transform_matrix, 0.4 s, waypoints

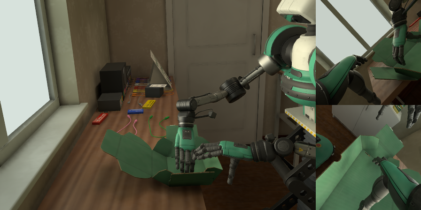R 482 -11 795, 10 -21 -97, 2 98 -21, 96, tips 15 -36 107, 21 130 108, 4 130 108, -12 130 105, -30 123 86. L 424 210 887, 61 -11 -79, -75 26 -61, 96, tips 15 22 118, 21 -111 122, 4 -112 123, -13 -112 119, -28 -104 102. Base. Camera 572 1081 1371, 1 -96 -30, -100 0 -5
right matrix: -0.995 0.021 0.099 0.482 0.000 0.978 -0.207 -0.011 -0.102 -0.206 -0.973 0.795; gripper: 0.096; thumb: 0.015 -0.036 0.107; index: 0.021 0.130 0.108; middle: 0.004 0.130 0.108; ring: -0.012 0.130 0.105; little: -0.030 0.123 0.086
left matrix: -0.273 -0.747 0.606 0.424 -0.959 0.262 -0.109 0.210 -0.077 -0.611 -0.788 0.887; gripper: 0.096; thumb: 0.015 0.022 0.118; index: 0.021 -0.111 0.122; middle: 0.004 -0.112 0.123; ring: -0.013 -0.112 0.119; little: -0.028 -0.104 0.102
base: 0.000 0.000 0.000

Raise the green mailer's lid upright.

right matrix: -0.965 -0.084 0.247 0.510 -0.187 0.883 -0.431 -0.046 -0.182 -0.462 -0.868 0.812; thumb: 0.015 -0.036 0.106; middle: 0.004 0.131 0.108; little: -0.031 0.125 0.084
left matrix: -0.113 -0.945 0.306 0.518 -0.964 0.030 -0.263 0.204 0.239 -0.324 -0.915 0.919; gripper: 0.090; thumb: 0.015 0.011 0.124; index: 0.021 -0.092 0.126; middle: 0.004 -0.092 0.126; ring: -0.013 -0.092 0.121; little: -0.027 -0.089 0.109
